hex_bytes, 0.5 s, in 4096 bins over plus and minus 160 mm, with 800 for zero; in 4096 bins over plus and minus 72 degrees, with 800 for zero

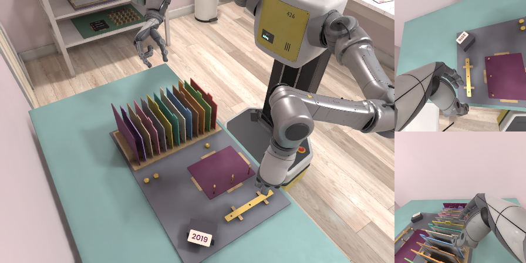R -138 610 872, 41 67 -62, -83 0 -55, 30, tips 13 17 134, 16 79 136, 7 47 80, -11 43 71. L 204 695 473, 25 84 49, 36 -55 75, 49, tips 13 -18 134, 26 -84 136, 6 -84 135, -11 -44 71. Base. Camera 853, 0 75 67, 100 -1 0

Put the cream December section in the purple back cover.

71D85A82C7F987980CF268168B98018087657FD80080080080080080080A7D580D7E680B7ECAEC8067AE7F47FA8617F38068507F4800800800800800800
